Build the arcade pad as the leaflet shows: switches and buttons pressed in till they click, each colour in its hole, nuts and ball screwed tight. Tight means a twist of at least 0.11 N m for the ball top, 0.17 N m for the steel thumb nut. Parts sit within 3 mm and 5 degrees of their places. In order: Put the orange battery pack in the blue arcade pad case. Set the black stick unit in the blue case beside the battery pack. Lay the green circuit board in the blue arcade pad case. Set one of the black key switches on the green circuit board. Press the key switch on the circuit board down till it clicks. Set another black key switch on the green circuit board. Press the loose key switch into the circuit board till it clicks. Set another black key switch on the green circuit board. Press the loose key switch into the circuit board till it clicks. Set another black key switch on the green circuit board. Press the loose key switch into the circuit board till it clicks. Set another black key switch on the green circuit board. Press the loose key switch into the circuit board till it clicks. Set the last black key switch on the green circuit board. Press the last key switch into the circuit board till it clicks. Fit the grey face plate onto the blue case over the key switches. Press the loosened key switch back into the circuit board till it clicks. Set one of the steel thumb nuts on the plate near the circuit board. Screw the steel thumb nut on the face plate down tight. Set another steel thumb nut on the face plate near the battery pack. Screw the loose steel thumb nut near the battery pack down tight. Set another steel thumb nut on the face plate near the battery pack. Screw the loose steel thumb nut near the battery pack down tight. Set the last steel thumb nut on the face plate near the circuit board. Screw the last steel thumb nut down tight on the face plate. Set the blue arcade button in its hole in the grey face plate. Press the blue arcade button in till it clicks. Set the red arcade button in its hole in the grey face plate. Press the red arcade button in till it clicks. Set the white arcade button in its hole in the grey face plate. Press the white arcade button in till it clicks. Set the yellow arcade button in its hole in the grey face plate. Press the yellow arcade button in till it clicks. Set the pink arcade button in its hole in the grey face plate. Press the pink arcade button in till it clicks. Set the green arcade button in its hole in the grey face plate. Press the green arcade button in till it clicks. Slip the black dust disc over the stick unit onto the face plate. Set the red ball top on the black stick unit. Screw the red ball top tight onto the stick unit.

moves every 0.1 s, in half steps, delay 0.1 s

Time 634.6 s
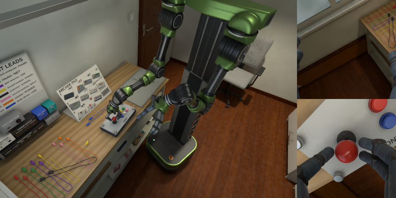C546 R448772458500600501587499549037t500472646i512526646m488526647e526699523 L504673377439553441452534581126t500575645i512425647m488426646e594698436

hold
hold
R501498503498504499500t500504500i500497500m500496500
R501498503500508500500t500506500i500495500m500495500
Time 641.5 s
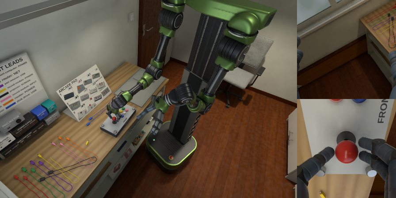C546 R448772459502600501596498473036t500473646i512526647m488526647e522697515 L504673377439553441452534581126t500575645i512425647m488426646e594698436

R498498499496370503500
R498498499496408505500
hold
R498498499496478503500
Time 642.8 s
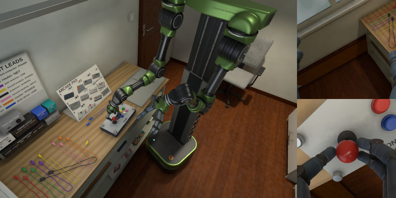C546 R447772458500600500587500549029t500476646i512523647m488522647e527699523 L504673377439553441452534581126t500575645i512425647m488426646e594698436

R501498503500550500500t500505498i500497499m500496498
R502500501500580500500t500508497i500495498m500494498
R502498501500608500500t500510497i500493498m500492498
R501498503499632502500
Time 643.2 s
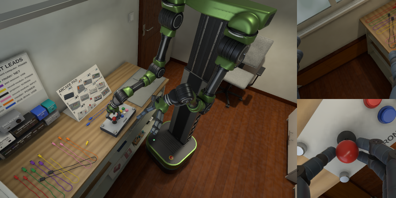C546 R448772459501600500596499528028t500477645i512522646m488522647e526699521 L504673377439553441452534581126t500575645i512425647m488426646e594698436

R499498502501644503500
R499498502501650503500
R499498502503652504500
R501498503504652502500
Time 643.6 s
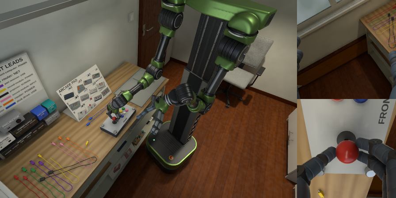C546 R448772459501600499590499456027t500478645i512521646m488521647e520696513 L504673377439553441452534581126t500575645i512425647m488426646e594698436

R502496501502650501500
R502496501503650499500
R502496501503650499500
R501498503501650498500
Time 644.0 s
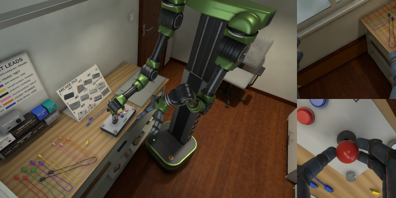C546 R448772459500600499529499404026t500478645i512521646m488521647e510690503 L504673377439553441452534581126t500575645i512425647m488426646e594698436

R503498504501652498500
R503498504501652498500
R504498502499652497500
R502498501499652497500
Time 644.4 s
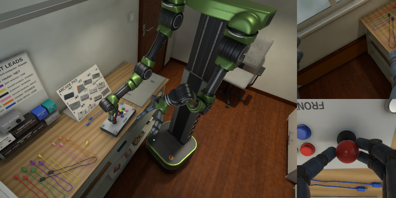C546 R448772459499600500450499413026t500478645i512521646m488521647e499683497 L504673377439553441452534581126t500575645i512425647m488426646e594698436

R502498501498652499500
R502498501498652499500
R503498499496652498500
R503498499496652498500
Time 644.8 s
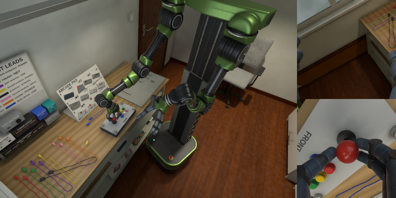C546 R448772459499600501403499477026t500478645i512521646m488521647e496683502 L504673377439553441452534581126t500575645i512425647m488426646e594698436

R503498499496652500500
R503498499496652500500
R503498499496652500500
R501498498496654500500
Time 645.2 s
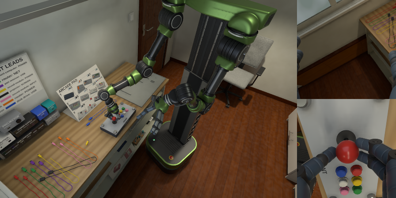C546 R448772459499600502417498555026t500478645i512521646m488521647e504690512 L504673377439553441452534581126t500575645i512425647m488426646e594698436

R500498500496654503500
R500498500496654503500
R500498500496644505500
R499498497494606504500
